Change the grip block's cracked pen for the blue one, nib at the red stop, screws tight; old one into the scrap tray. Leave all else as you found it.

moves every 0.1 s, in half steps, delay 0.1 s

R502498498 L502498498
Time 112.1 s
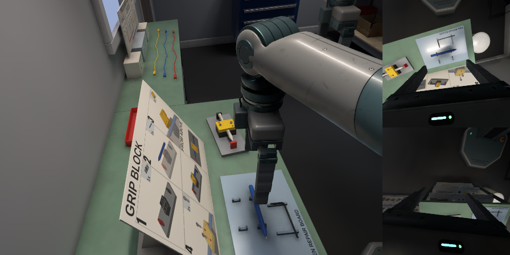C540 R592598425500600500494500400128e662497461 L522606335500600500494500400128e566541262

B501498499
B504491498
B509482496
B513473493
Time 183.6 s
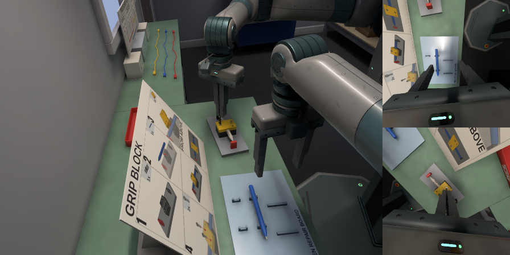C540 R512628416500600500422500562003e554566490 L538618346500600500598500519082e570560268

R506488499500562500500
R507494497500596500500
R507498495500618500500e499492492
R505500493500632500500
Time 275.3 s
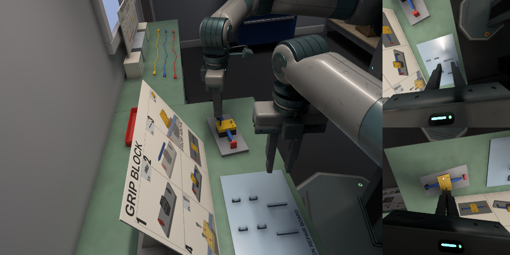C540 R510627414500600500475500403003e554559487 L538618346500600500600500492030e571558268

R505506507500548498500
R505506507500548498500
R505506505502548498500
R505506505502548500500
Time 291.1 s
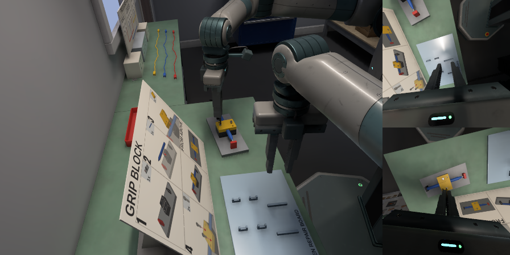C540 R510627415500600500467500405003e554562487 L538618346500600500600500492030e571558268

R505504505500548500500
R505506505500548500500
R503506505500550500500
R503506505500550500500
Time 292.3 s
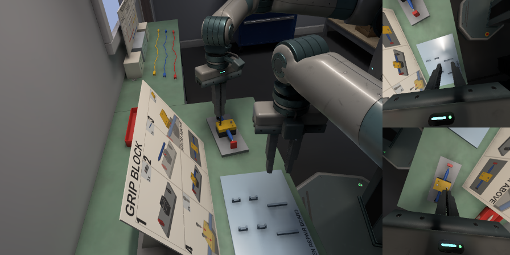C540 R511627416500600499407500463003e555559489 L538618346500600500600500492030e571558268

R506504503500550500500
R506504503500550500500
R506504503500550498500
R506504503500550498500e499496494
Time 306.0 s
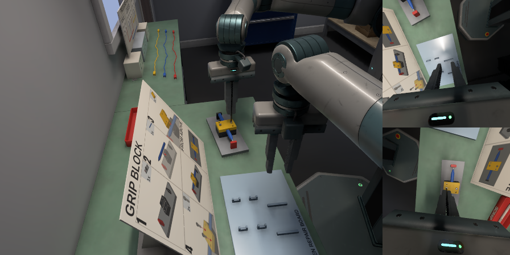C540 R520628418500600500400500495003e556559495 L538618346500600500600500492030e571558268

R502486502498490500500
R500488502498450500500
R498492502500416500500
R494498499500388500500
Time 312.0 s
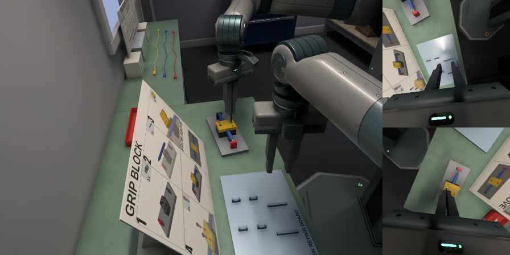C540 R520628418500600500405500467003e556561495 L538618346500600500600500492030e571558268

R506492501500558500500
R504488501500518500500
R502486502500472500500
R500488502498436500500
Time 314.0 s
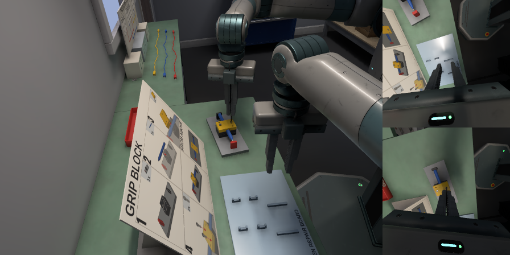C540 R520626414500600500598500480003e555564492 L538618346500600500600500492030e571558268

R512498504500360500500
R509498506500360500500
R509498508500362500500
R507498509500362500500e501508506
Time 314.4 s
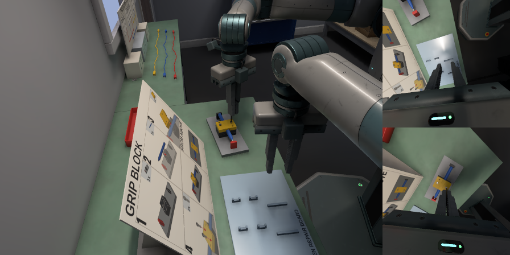C540 R522626415500600500579500561003e555566493 L538618346500600500600500492030e571558268

R505498509500362502500e502506511
R504498511500360500500e501504506
R502498511500364500500
R503498509500386500500
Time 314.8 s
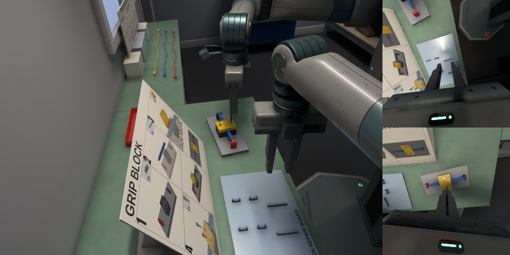C540 R522626416500600500507500600003e555567494 L538618346500600500600500492030e571558268

R501500504500414500500
R502506502500450500500
R502510502
hold
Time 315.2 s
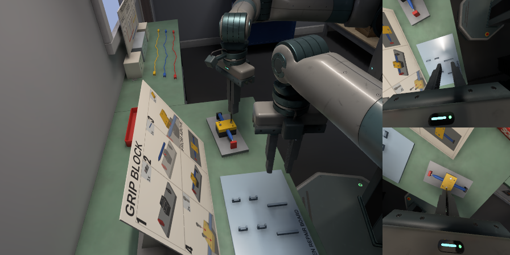C540 R522627417500600500452500588003e555569495 L538618346500600500600500492030e571558268

hold
hold
R504500501500526500500
R504498499500556500500
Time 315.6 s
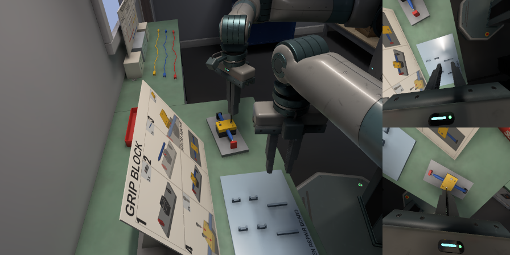C540 R522628417500600500450500586003e555569495 L538618346500600500600500492030e571558268

R505498495500594500500e499496494
R503498494500618500500
R501498492500632500500
R501498492500638500500e498492488
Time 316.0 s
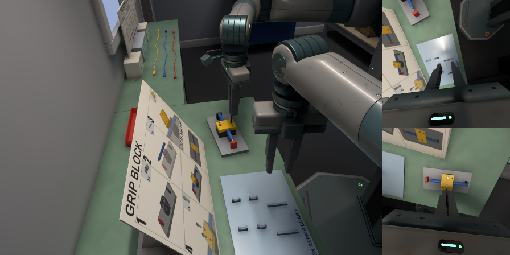C540 R522628416500600500494500600003e555569494 L538618346500600500600500492030e571558268

R499498494500640500500e499492492
R497498495500640500500
R496498497500640500500
R494498497500640500500e499492492
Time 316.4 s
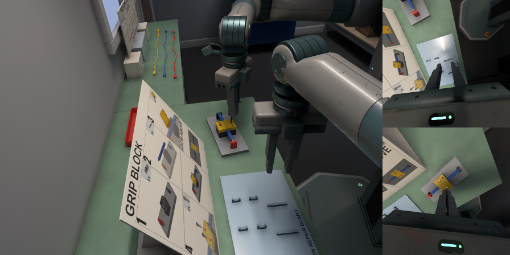C540 R522628415500600500571500571003e555568493 L538618346500600500600500492030e571558268

R494498499500640502500
R494498501500638502500
R495498503500638500500
R495498505500638500500e499492494
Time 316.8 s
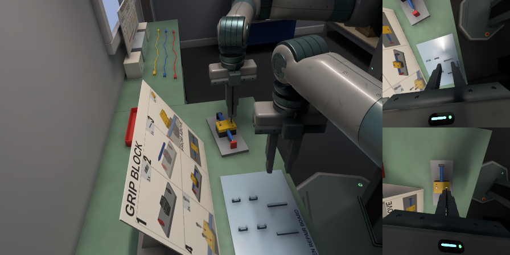C540 R520628414500600500600500494003e554566492 L538618346500600500600500492030e571558268

R497498508500640500500
R497498508500640500500
R498498510500640500500e502494502
R500498510500640498500e503490505
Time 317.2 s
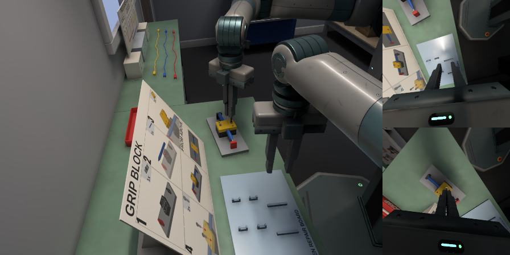C540 R519628415499600500562500421003e555565493 L538618346500600500600500492030e571558268

R502498511500640500500e502490502
R504498511500640500500e502488502
R506498511500638500500e503490507
R509498510498638500500e503488507
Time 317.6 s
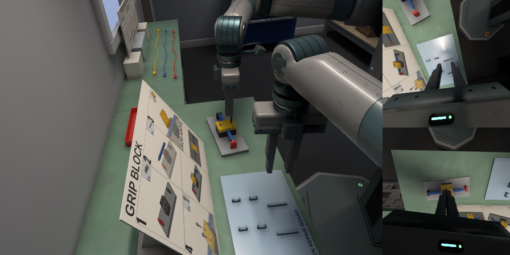C540 R519628416499600500482500402003e555563494 L538618346500600500600500492030e571558268

R509498508498640498500e502490502
R511498506500640498500e502488500
R512498504500638498500e504474499
R512498504500620500500e507458497
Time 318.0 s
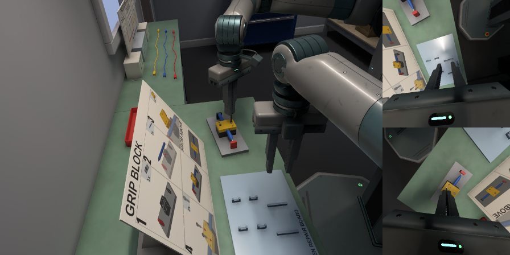C540 R520628418500600500414500449003e556560495 L538618346500600500600500492030e571558268

R510498502500598500500e507458495
R508494501500558500500e505476497
R504488501500518500500
R502488502500472500500
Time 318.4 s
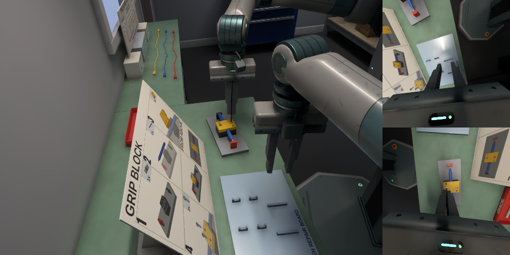C540 R521628418499600500400499508003e557554495 L538618346500600500600500492030e571558268

R500488502500436500500
R496496501500404500500
R494498499500380500500e493518491
R494498497500368500500
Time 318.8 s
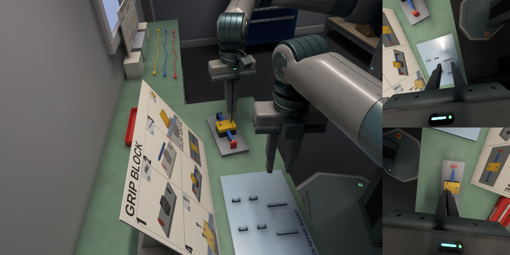C540 R521627418500600500402500478003e557555495 L538618346500600500600500492030e571558268

R497498495500362500500
R497500493500362500500
R497498493500362500500e494518487
R499498494500362500500
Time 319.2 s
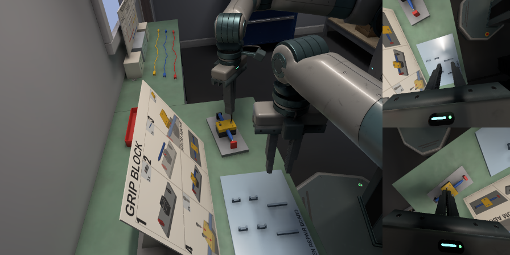C540 R519627417500600500449500414003e556558494 L538618346500600500600500492030e571558268

R503498492500360502500
R505498493500360502500
R505498493500360502500e496512489
R507498495502362500500e497512491
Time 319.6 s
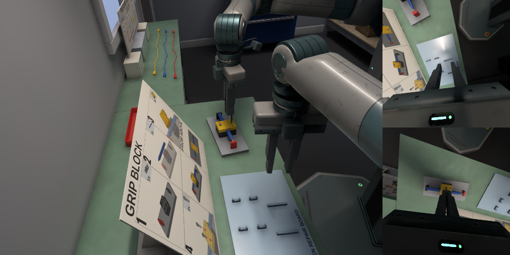C540 R519627415500600499530500405003e555561493 L538618346500600500600500492030e571558268

R509498495502362500500
R511498498500360500500e497510493
R511498498500358500500
R512498502500356502500
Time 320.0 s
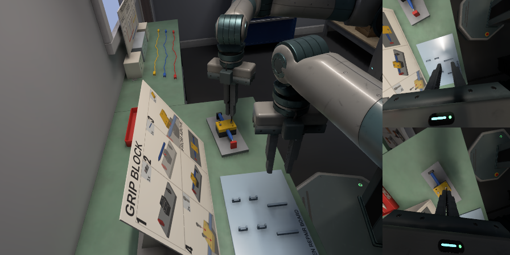C540 R520627414500600500591500459003e555563492 L538618346500600500600500492030e571558268

R512498502500358502500
R512498504500360500500e501512506
R509498506500362500500e500506502
R509498508500360500500
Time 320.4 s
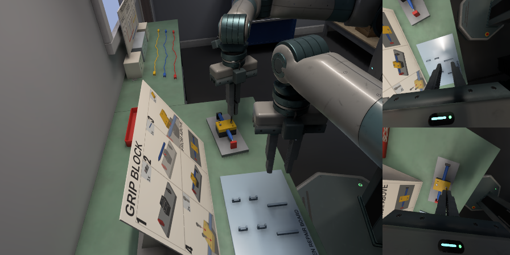C540 R522627414500600500590500543003e555565493 L538618346500600500600500492030e571558268

R507498509500360500500
R507498509500360500500
R504498511500362500500
R502498511500364500500e501506506
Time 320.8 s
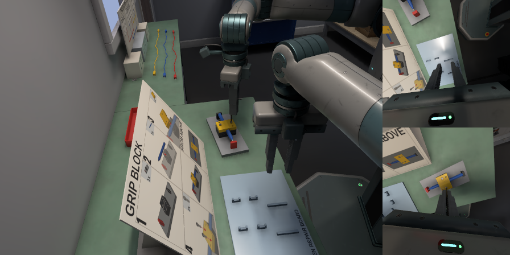C540 R522627416500600500528500596003e555567494 L538618346500600500600500492030e571558268

R501500508500386500500
R501500506500414500500
R501506504500450500500
R502510502
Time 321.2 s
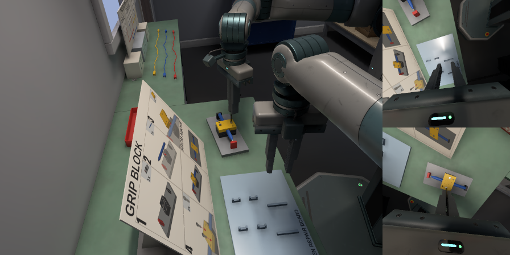C540 R522627417500600500458500591003e555568495 L538618346500600500600500492030e571558268

hold
hold
hold
R502502500
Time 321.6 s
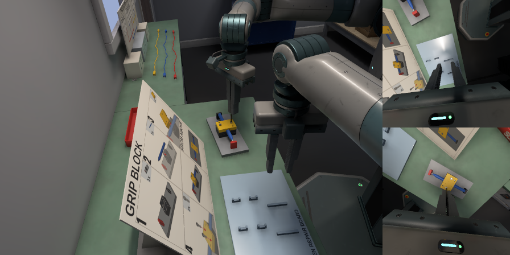C540 R522627417500600500449500586003e555568495 L538618346500600500600500492030e571558268

R502496500
hold
hold
R504502501
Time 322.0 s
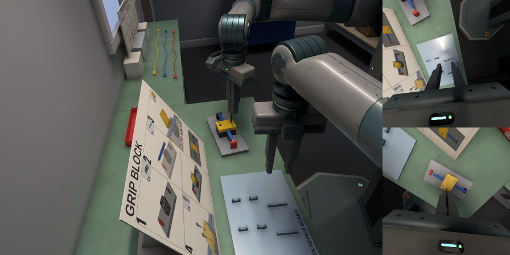C540 R522627417500600500449500586003e555568495 L538618346500600500600500492030e571558268

R504506501
R504508501
hold
hold
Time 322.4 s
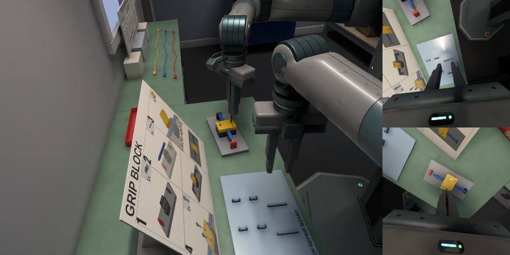C540 R522628417500600500449500586003e555569495 L538618346500600500600500492030e571558268

R504500501500526500500
R504498499500558500500
R505498495500594500500e499496494
R503498494500618500500
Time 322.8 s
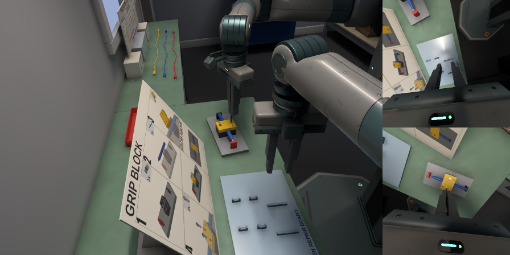C540 R522628417500600500468500595003e555569495 L538618346500600500600500492030e571558268

R501498492500632500500
R501498492500638500500e499494492
R499498494500640500500e499492492
R497498495498640502500
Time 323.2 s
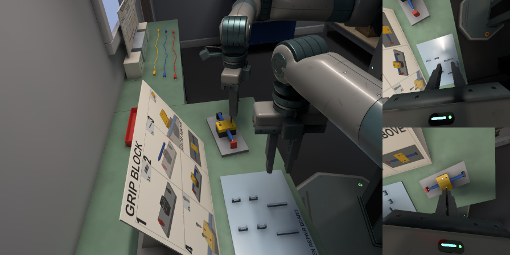C540 R522628415500600500545500589003e555568493 L538618346500600500600500492030e571558268

R497498495500640500500
R494498497500640500500e501490494
R494498499500640500500
R494498501500638500500
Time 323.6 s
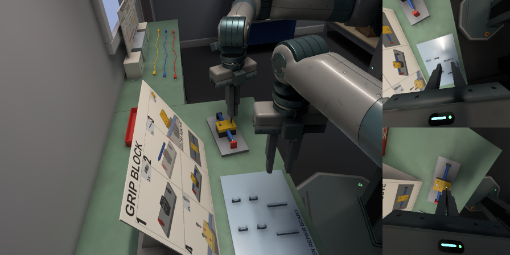C540 R521628414500600500597500525003e554566492 L538618346500600500600500492030e571558268

R495498503500638500500
R495498505500640500500e500492498
R497498508500640500500
R497498508500640500500
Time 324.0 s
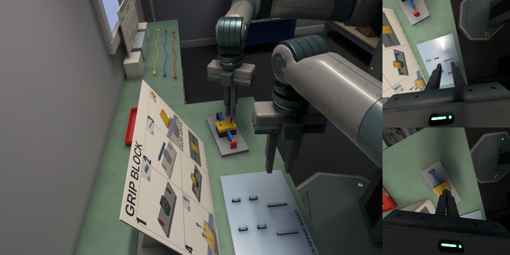C540 R520628414500600500583500445003e555565492 L538618346500600500600500492030e571558268

R498498510500640500500e502486500
R500498510500640500500
R502498511500640500500
R504498511500640500500
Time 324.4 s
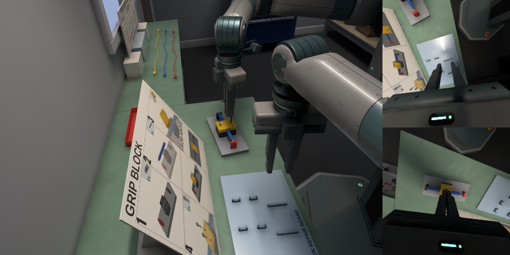C540 R519628416499600500513500401003e555562493 L538618346500600500600500492030e571558268

R507498509498640500500e503490507
R509498510498638500500e503482505
R509498508498638498500
R511498506500638498500
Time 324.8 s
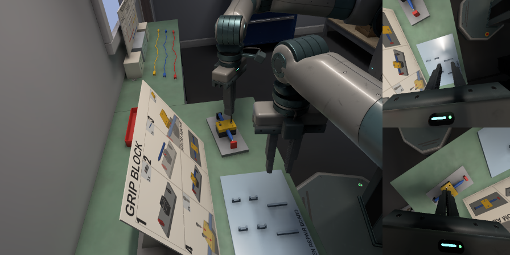C540 R519628417499600500435499424003e556560495 L538618346500600500600500492030e571558268

R512498504500638498500
R512498504500622500500
R510498502498598500500e502488500
R508494501498558500500
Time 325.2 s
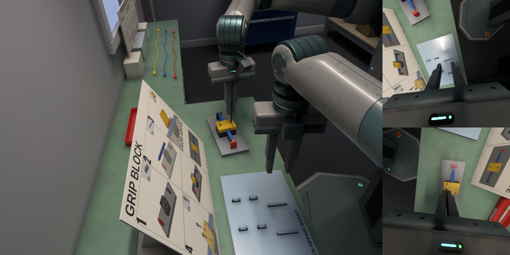C540 R520628418499600500400499493003e556557495 L538618346500600500600500492030e571558268

R504488501500518500500
R502488502500472500500
R500488502500436500500
R496496501500404500500
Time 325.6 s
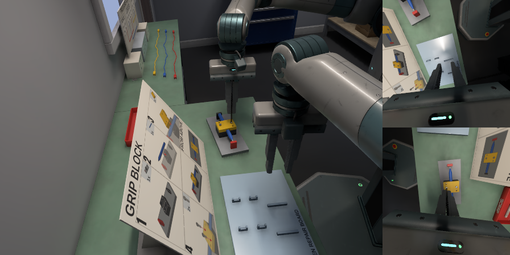C540 R521627418499600500400499500003e557555495 L538618346500600500600500492030e571558268

R494498499500382500500
R492498497500368500500e494520489
R495498495500362500500e496512489
R499498494502360500500
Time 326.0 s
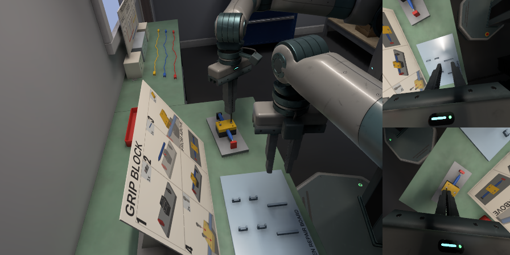C540 R519627417500600500424500435003e556559495 L538618346500600500600500492030e571558268

R499498494502362500500
R501498494500362500500
R501498494500362500500
R503498492500360502500e496512489
